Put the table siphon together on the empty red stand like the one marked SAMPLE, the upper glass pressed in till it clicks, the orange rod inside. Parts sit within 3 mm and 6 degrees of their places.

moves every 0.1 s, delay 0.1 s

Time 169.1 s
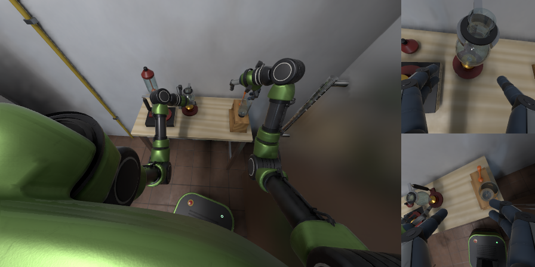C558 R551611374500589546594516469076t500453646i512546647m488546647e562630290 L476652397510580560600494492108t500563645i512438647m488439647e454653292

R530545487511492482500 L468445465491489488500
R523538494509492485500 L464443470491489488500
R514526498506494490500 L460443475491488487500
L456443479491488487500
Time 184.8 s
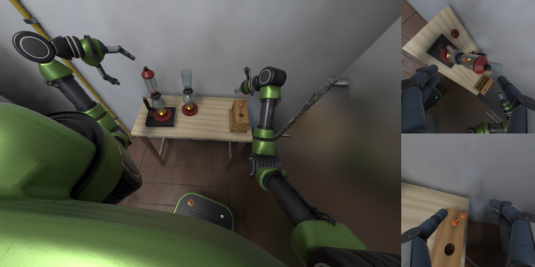C558 R565624402523563574591459507076t500453645i512546647m488546647e563630291 L419586382537583542567445550108t500563645i512438647m488439647e410625319

R500516500t500512500i500488500m500488500
R500522500t500512500i500488500m500488500
R500521500t500512500i500488500m500488500
R500515499t500512500i500488500m500488500
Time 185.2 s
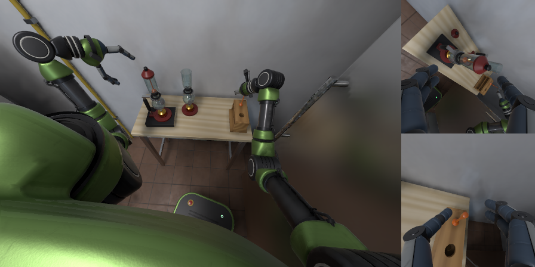C558 R565628403523563574591459507056t500463645i512536647m488536647e562631289 L419586382537583542567445550108t500563645i512438647m488439647e410625319

Rt500511500i500488500m500488500
Rt500509498i500492498m500492498
Rt500502500i500497500m500497500
Rt500507498i500494498m500494498
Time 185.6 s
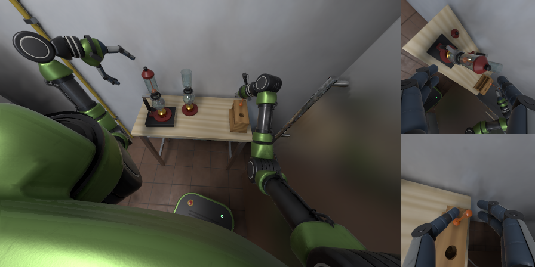C558 R565632403523563574591459507030t500476645i512524647m488523647e562632288 L419586382537583542567445550108t500563645i512438647m488439647e410625319

Rt500518494i500486496m500486496
Rt500503501i500496501m500496501
Rt500500503i500499502m500499502
Rt500498503i500500502m500500502
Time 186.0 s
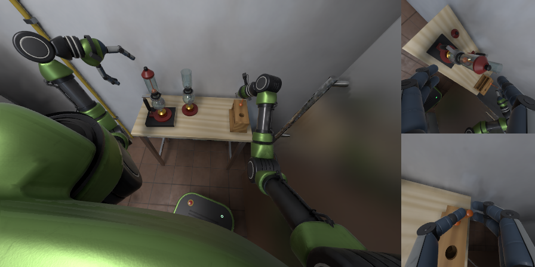C558 R565632403523563574591459507009t500488642i512514644m488514644e562632288 L419586383537583542567445550108t500563645i512438647m488439647e410625319

Rt500502501i500496500m500496500
Rt500505500i500495500m500495500
Rt500504500i500496500m500495500
Rt500505500i500496500m500496500
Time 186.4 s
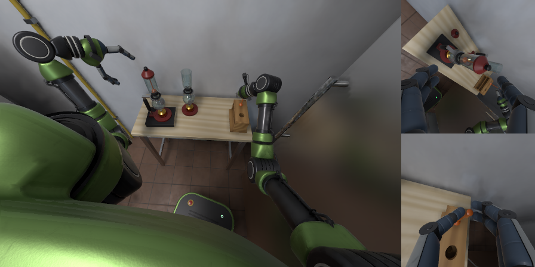C558 R565632403523563574591459507009t500487645i512513646m488513646e562632288 L419586382537583542567445550108t500563645i512438647m488439647e410625319

Rt500499500i500495500m500501500
Rm500500499
Ri500495500
Rt500504498i500498499m500496499
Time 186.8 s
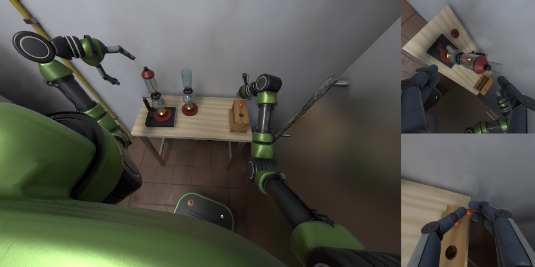C558 R565632403523563574591459507006t500487646i512508647m488513647e562632288 L419586383537583542567445550108t500563645i512438647m488439647e410625319

Rt500509497i500496498m500494498
R501497499t500510497i500496498m500493498
R501485499t500508497m500493497
R501471499m500491497
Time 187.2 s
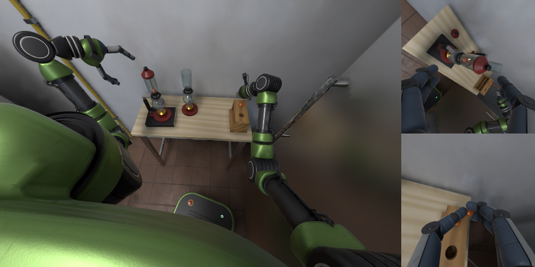C558 R565632403523563574591459507001t500490645i512504645m488513647e562632288 L419586382537583542567445550108t500563645i512438647m488439647e410625319

R500459499
R499454499500501499500
R491454501500502500500t500505498i500499499
R481455504500503500500
